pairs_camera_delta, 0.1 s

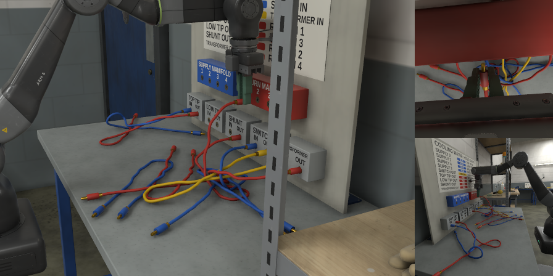R 94 -101 1211, 4 94 34, 46 29 -84, 13. Base. Camera 498, 1 -95 -31

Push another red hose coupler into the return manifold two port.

position x=+5 y=+0 z=+3 rotation rx=-0.1 ry=+0.0 rz=+0.1 grip=-13
